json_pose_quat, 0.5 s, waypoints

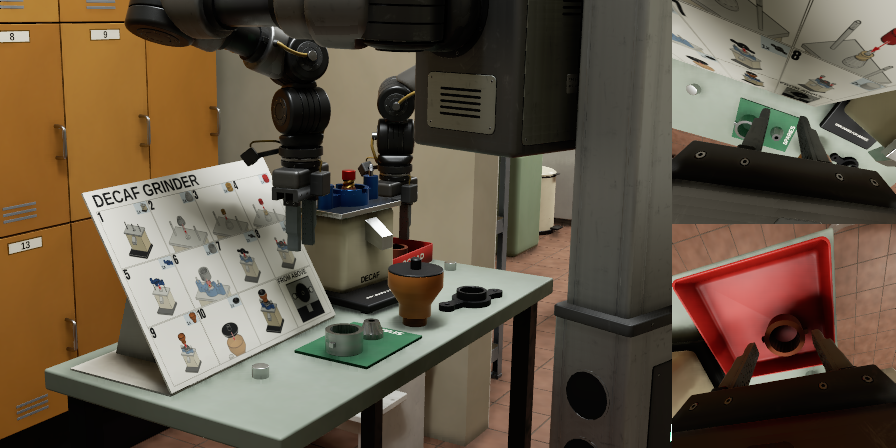R 623 -252 58, 0 0 -100, 29 -96 0, 75. L 404 156 151, 0 0 -100, 42 -91 0, 39. Base. Camera -814 1095 510, 75 -62 -21, -64 -77 0
{"right": {"position": [0.623, -0.252, 0.058], "rotation": [0.001, -0.990, -0.144, -0.001], "gripper": 0.075}, "left": {"position": [0.404, 0.156, 0.151], "rotation": [0.001, 0.976, 0.217, 0.001], "gripper": 0.039}, "base": [0.000, 0.000, 0.000]}

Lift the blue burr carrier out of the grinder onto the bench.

{"right": {"position": [0.599, -0.204, 0.199], "rotation": [0.002, -0.999, 0.051, 0.002], "gripper": 0.092}}
